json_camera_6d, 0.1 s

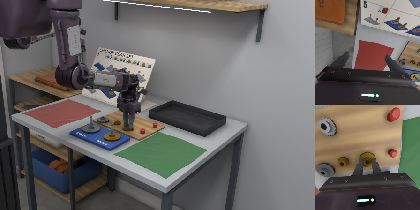R -133 90 1549, -5 93 36, 73 28 -63, 24. L -442 -234 1802, -5 93 35, 87 21 -44, 110. Base. Camera 674, 5 -93 -36
{"right": {"position": [-0.133, 0.090, 1.549], "rotation": [0.684, -0.228, 0.693, 0.728, 0.276, -0.628], "gripper": 0.024}, "left": {"position": [-0.442, -0.234, 1.802], "rotation": [0.483, -0.289, 0.827, 0.874, 0.211, -0.437], "gripper": 0.110}, "base": [0.000, 0.000, 0.000]}

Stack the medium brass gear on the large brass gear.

{"right": {"position": [-0.133, 0.086, 1.547], "rotation": [0.684, -0.229, 0.692, 0.728, 0.277, -0.628], "gripper": 0.012}, "left": {"position": [-0.442, -0.234, 1.802], "rotation": [0.483, -0.288, 0.827, 0.874, 0.211, -0.437], "gripper": 0.110}, "base": [0.000, 0.000, 0.000]}
